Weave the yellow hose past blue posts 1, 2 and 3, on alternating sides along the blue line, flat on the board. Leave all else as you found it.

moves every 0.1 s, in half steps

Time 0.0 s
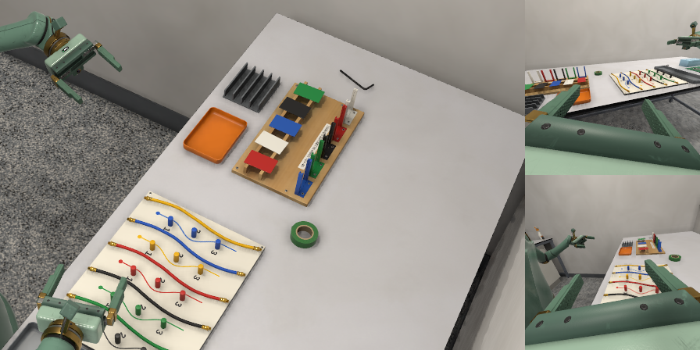C550 R460847473522510597597493478110e387881419 L447863611573508432432525431110e340884649

hold
R498494499 L498494499e496482509
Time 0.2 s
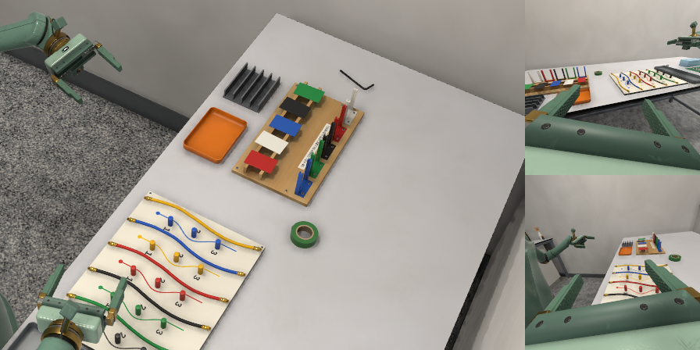C550 R460847473523510597597493478110e387881419 L447863611573508432432525431110e340884649

R496480498e504492502 L498480499e487452523
R496464498501500498500e506480501 L496462498501500498500e485426526
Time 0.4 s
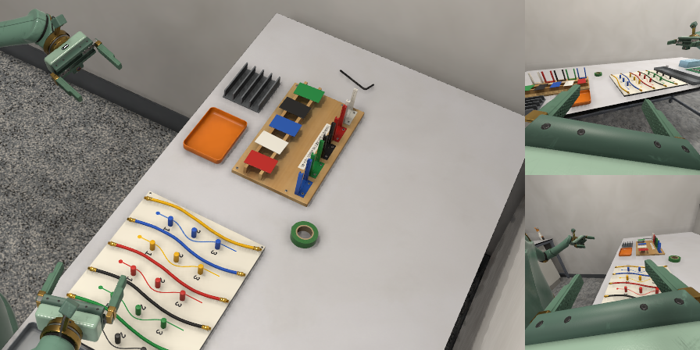C550 R460844473523510597597493478110e388880419 L447860611572508432432525431110e338880651

R496452498e508468497 L496448500e488416525
R498446499e510462494 L497444501e492418521
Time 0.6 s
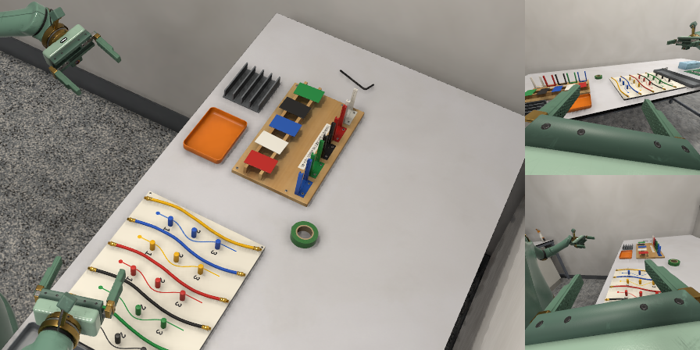C550 R460840473522509597597493478110e389877419 L446856611572508432432526431110e337871654

R498448499e508460493 L499448502e496428513
R500456500e503460495 L500458500e496442505
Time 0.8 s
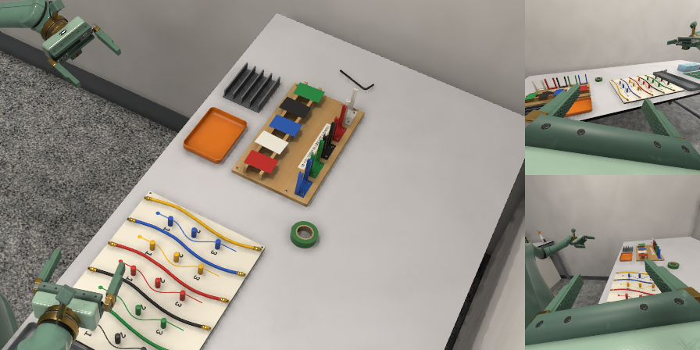C550 R460833472522509597597493478110e390873418 L446849611572508431432526431110e337863655

R500458500e501460494 L500458500e497446501
R500460500e500460496 L500460500e497448501
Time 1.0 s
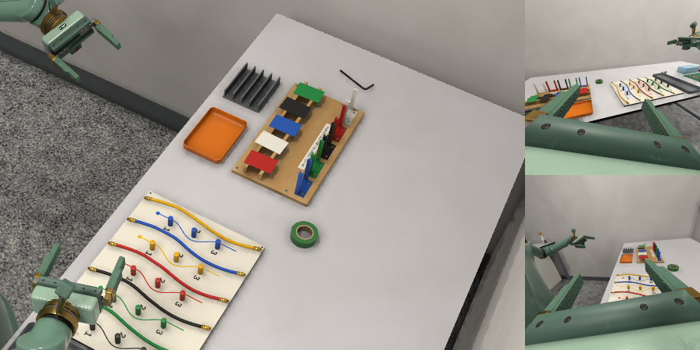C550 R460829473522509597597493478110e390868417 L446845611572508431432526431110e336858656

R500458500e503460495 L500458500e497446501
R502460501e501460494 L502462501e497448501
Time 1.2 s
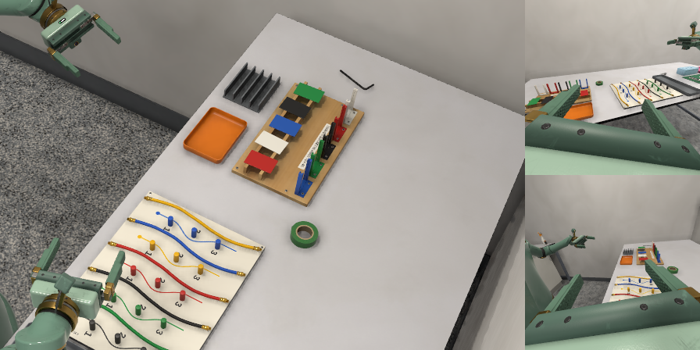C550 R460824473522509597597493478110e390864417 L446840611572508431432526431110e336852656

R502470501e497462496 L502472501e497456496
R502486501499500502500e496474500 L501488503e497472496
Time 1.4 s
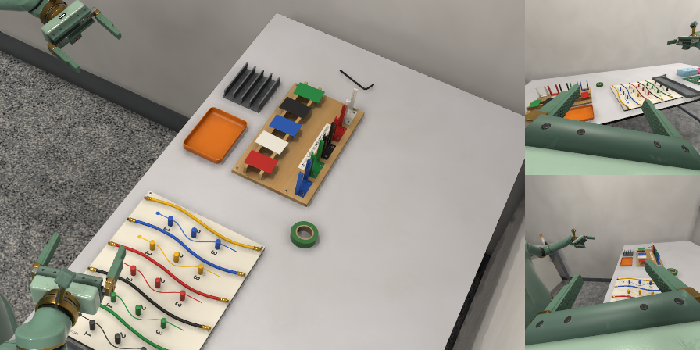C550 R460822473522509597597493478110e390860416 L447838611572508431432526431110e336847655

L500498500499500502500
hold
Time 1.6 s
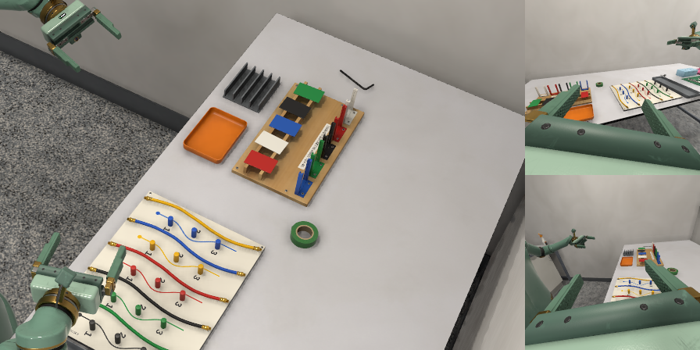C550 R460822473522510597597494478110e389858416 L447838611572508431432525431110e336846655

L500498500
hold
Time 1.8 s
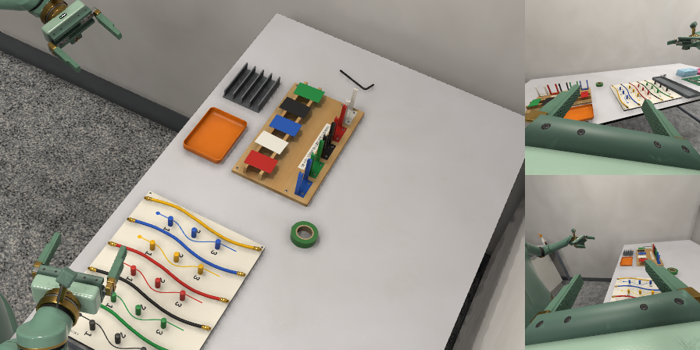C550 R460822473522510597597494478110e390859416 L447838611572508431432525431110e336845655

R500500500498500499460
R519516516490506502460
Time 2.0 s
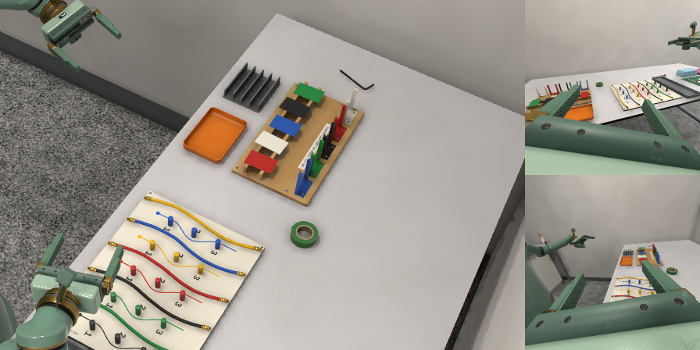C550 R461822473523511597597493478084e390859416 L447838611572508431432525431110e336845655

R543536536481512507460
R565556554471520510460
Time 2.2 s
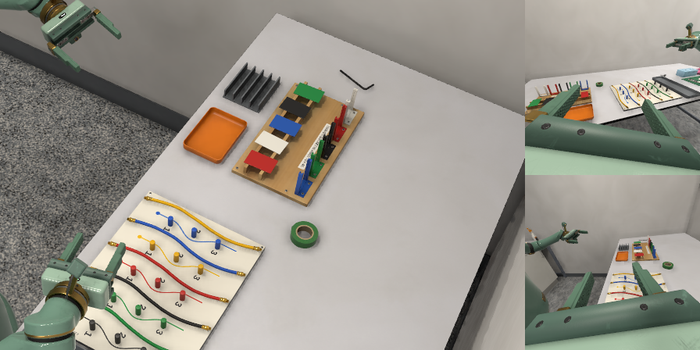C550 R466827478527520594596494474053e392857415 L447838611572508431432525431110e336845655

R580570559463526513460
R585578559458532518484
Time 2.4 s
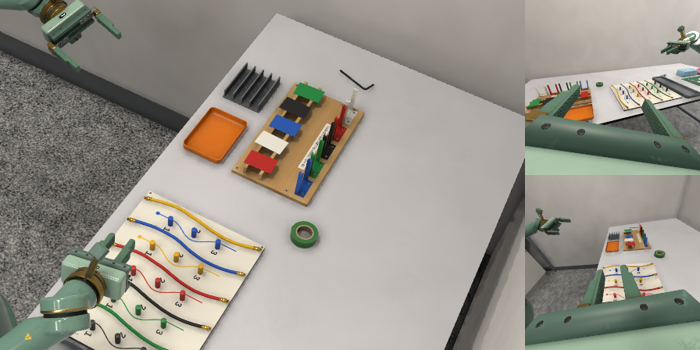C550 R475835484534534587594495465022e397853412 L447838611572508432432525431110e336845655

R585582554458538522500
R578580551460542523500e597418478
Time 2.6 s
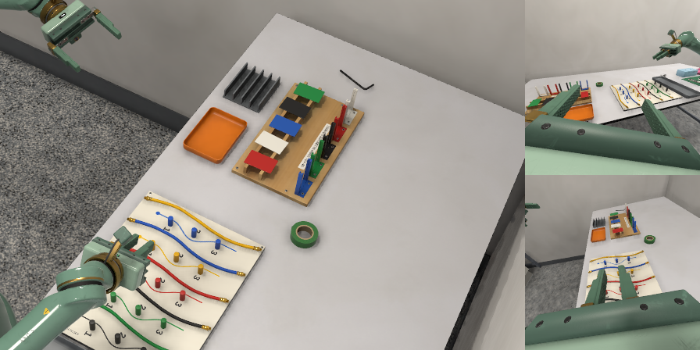C550 R484844490542550576589497454022e405845408 L447838611572508432432525431110e336845655

R568576548462542524500e613402488
R549556537473536518500e597398496
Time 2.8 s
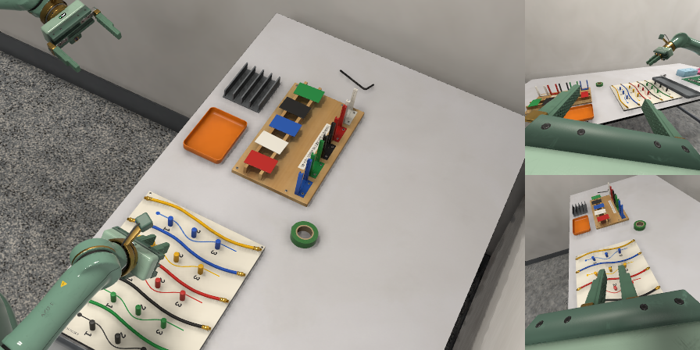C550 R490852495546563562582497442022e417835407 L447838611572508432432525431110e336845655

R528532525483526512500e570402498
R514520522491516509500
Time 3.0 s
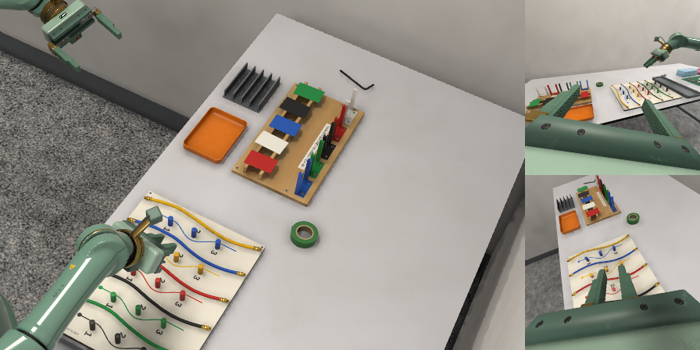C550 R493855498549567556577497436022e425825407 L447838611572508431432525431110e336845655

R514518507492516507500
R517518502492518507500e526530519
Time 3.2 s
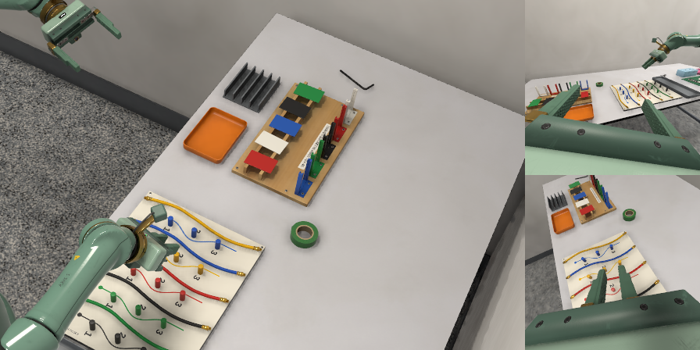C550 R494856498549570552574497433022e429817408 L447838611572508431432525431110e336845655

R514520509492518507500e525584532
R513522519491518509500e536586546
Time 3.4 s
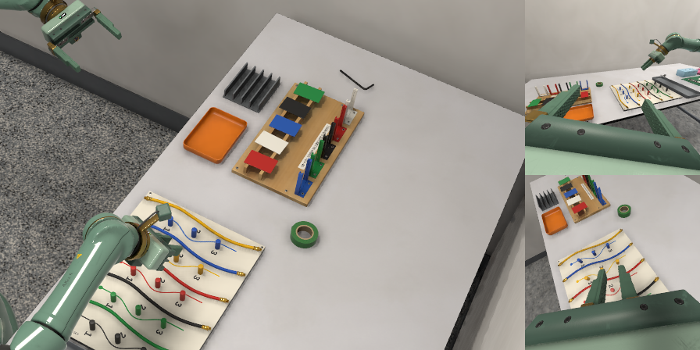C550 R496859500551573546569497428022e432826411 L447838611572508431432525431110e336845655

R523532540491532514500e561584576
R530542561490546515500e585568601
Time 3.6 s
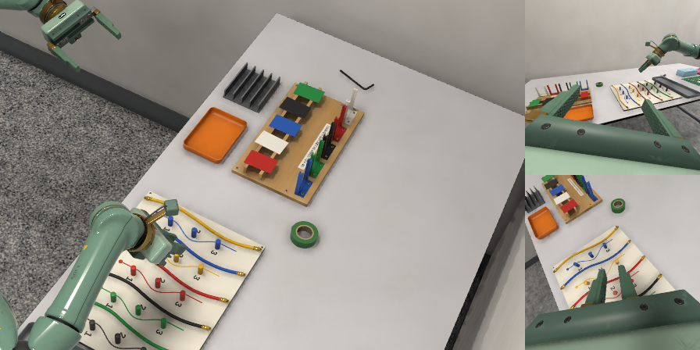C550 R498863505552577537559498419022e437835418 L447838611572508432432525431110e336845655

R527534564493544510500e585508585
R519520549498534504500e571448552
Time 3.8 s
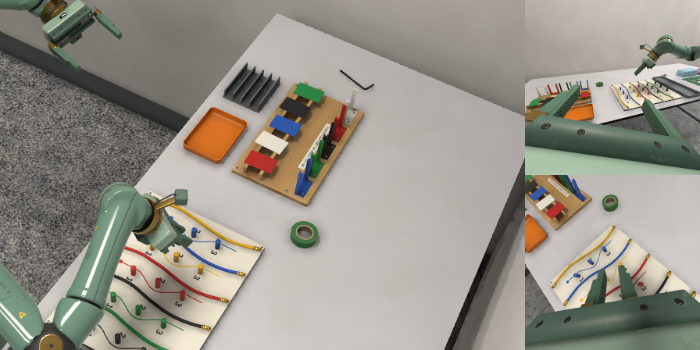C550 R501866511554580526547498412022e447837428 L447838611572508432432525431110e336845655

R513512537501528503500e561418534
R513514533502526501500e556416540
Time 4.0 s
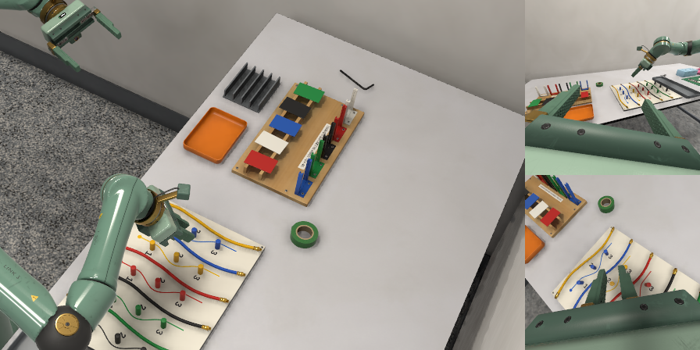C550 R503868515556580521538498407022e453829432 L447838611572508432432525431110e336845655

R516514536500528500500e556416554
R516514541502532496500e556412573
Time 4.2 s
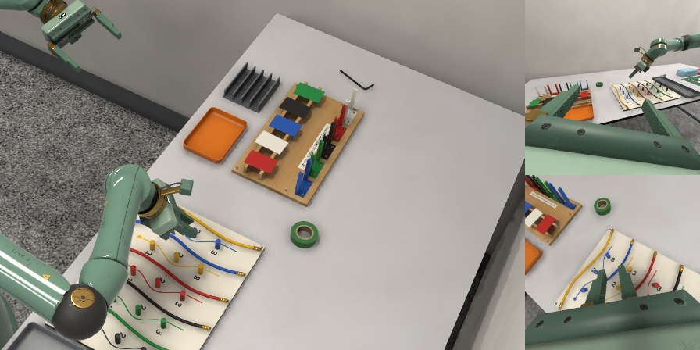C550 R505870519559579515528498404022e459821438 L447838611572508432432525431110e336845655

R517512544503536495500e551418591
R518512546502538492500e545430606
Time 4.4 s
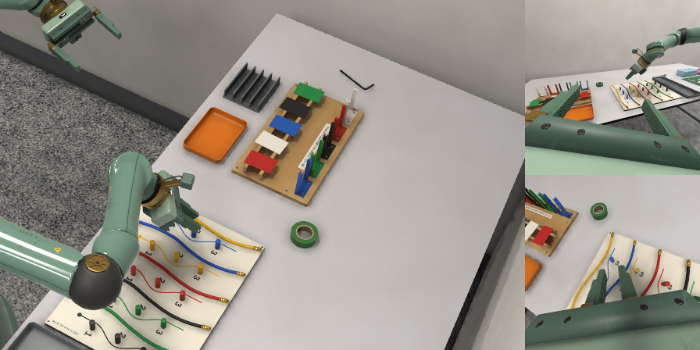C550 R507871524563578508514499401022e465812447 L447838611572508431432525431110e336845655

R514516553501546489500e538444634
R511518561501554485500e527462655
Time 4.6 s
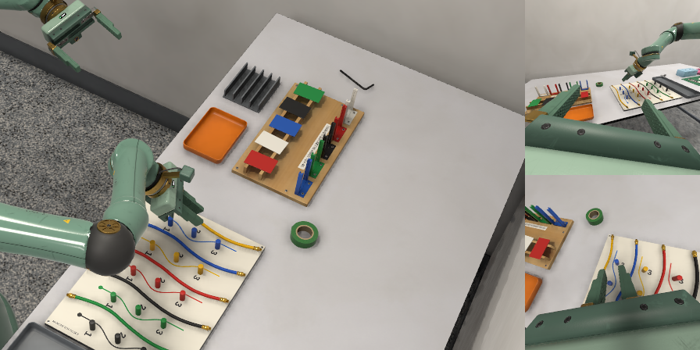C550 R509873530567574497497499400022e469806460 L447838611572508431432525431110e336845655

R496520564499560484500e511476672
R481526562497560488500e492486674
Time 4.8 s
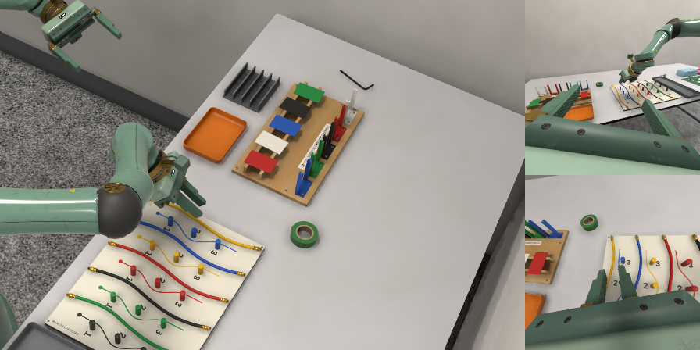C550 R508875537569570481475499403022e470803478 L447838611572508431432525431110e336845655

R467528560496558489500e475498663
R456528554497552492500e465518641
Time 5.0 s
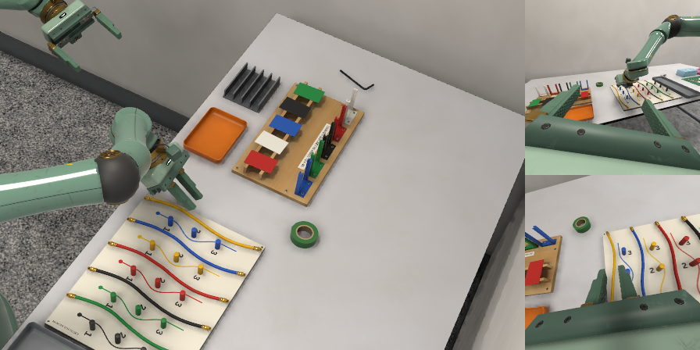C550 R505878543566567466455499411022e468803495 L447838611572508431432525431110e336845655

R458524542497540496500
R468518529500526500500
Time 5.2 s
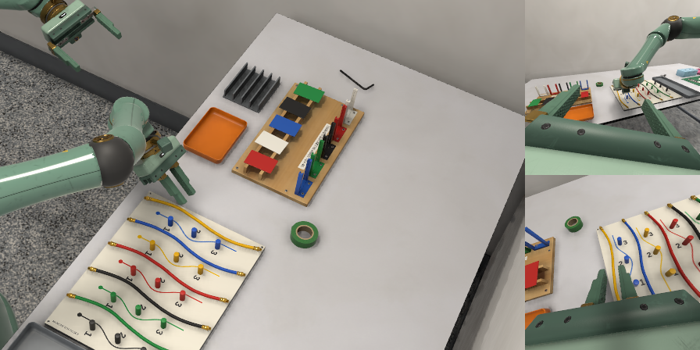C550 R501880546563566459446499416022e464805507 L447838611572508431432525431110e336845655

R482510514500512500500
hold
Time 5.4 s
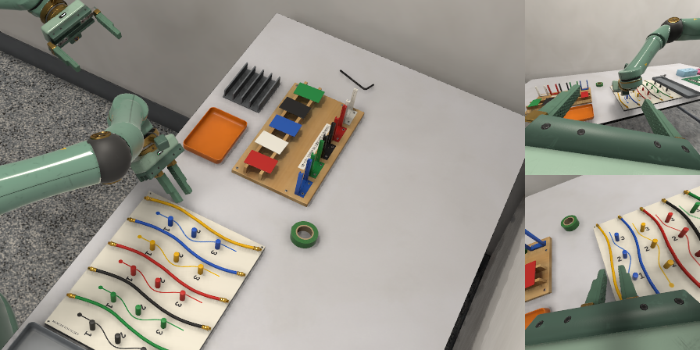C550 R499881548560566455441499419022e463807510 L447838611572508431432525431110e336845655

R497500501
R499500502502500501500
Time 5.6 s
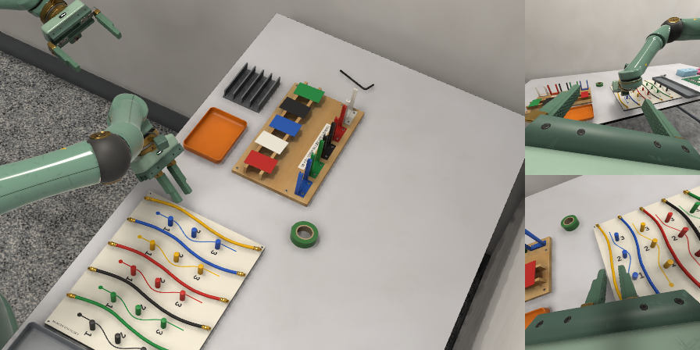C550 R499881548561566455441499419022e463807511 L447838611572508431432525431110e336845655

hold
hold
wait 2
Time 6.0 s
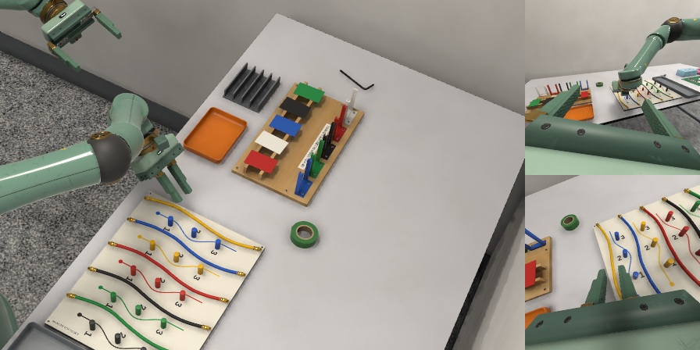C550 R499881548560566456441500419022e463807510 L447838611572508431432525431110e336845655

hold
R499498497
hold
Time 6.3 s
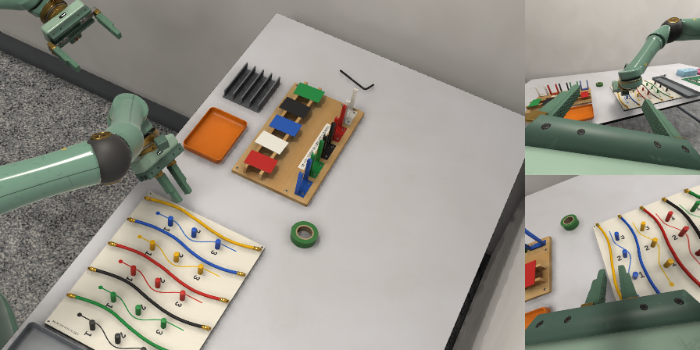C550 R499881548560566456441500419022e463807510 L447838611572508431432525431110e336845655

hold
R498498499
hold
R501502498
R512514494
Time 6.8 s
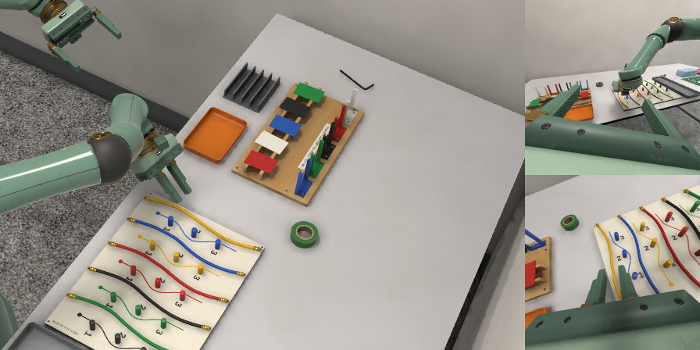C550 R499881548560566456441500419022e463807510 L447838611572508431432525431110e336845655

R520530490
R524542487
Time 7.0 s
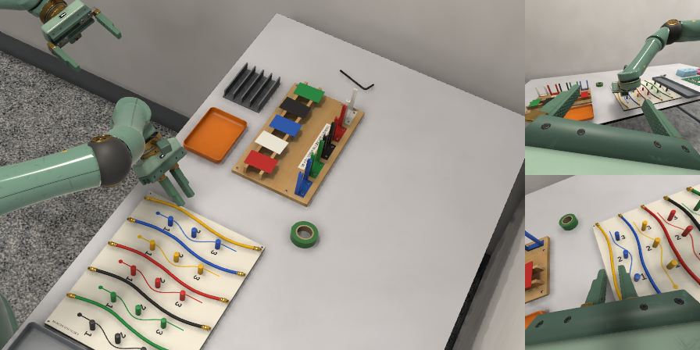C550 R501885547560566456441500419022e463810510 L447838611572508431432525431110e336845655

R523546489
R516538490
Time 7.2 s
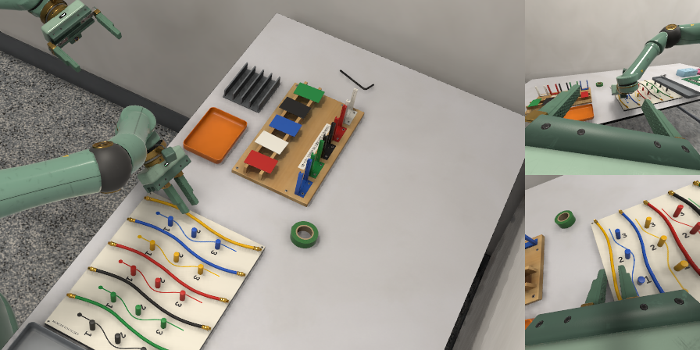C550 R504889546560566456441500419022e463814510 L447838611572508431432525431110e336845655

R508526493
R504514497
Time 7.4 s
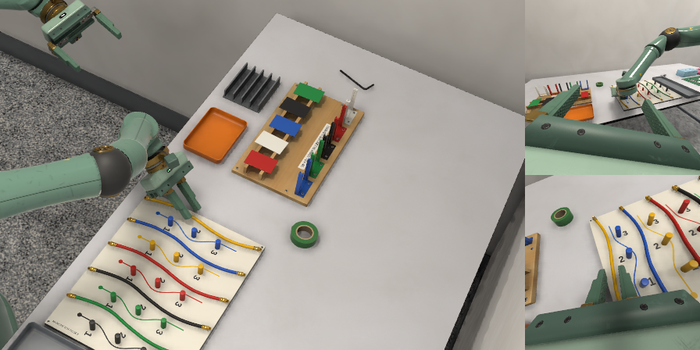C550 R505893545560566456441500419022e463816509 L447838611572508431432525431110e336845655

R500506500
R500502500
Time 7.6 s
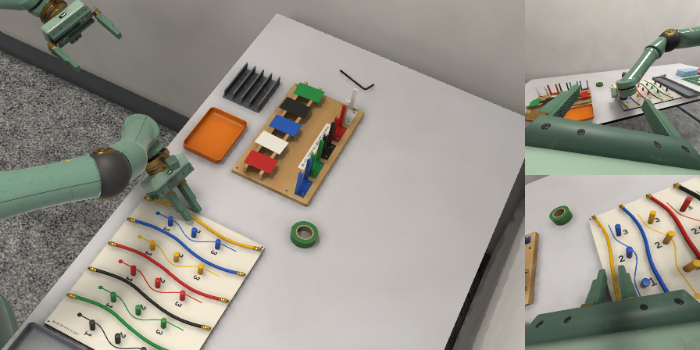C550 R505894545560566456441500419022e463817509 L447838611572508431432525431110e336845655

hold
hold
hold
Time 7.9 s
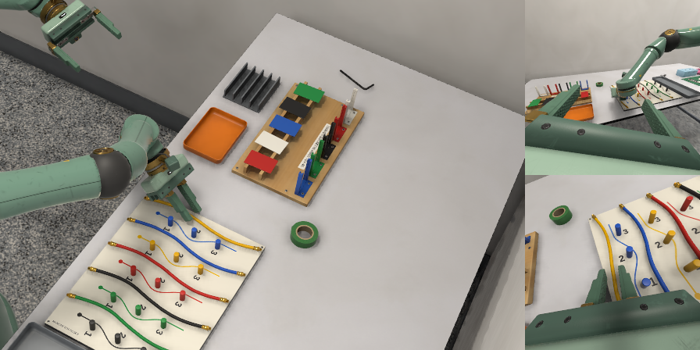C550 R505894545560566456441500419022e463817509 L447838611572508431432525431110e336845655

R498502499499500497478
R498504499
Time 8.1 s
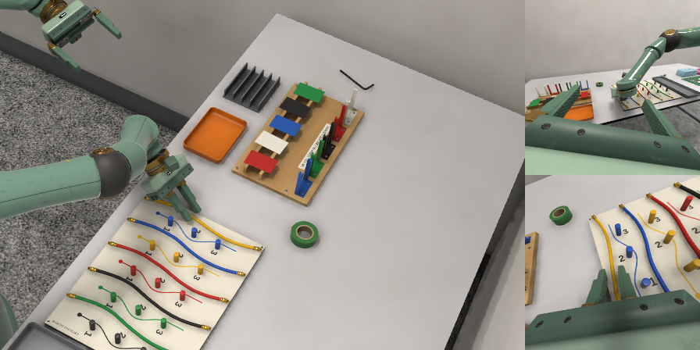C550 R505894545561566455441500419007e462817510 L447838611572508431432525431110e336845655

hold
R500498500
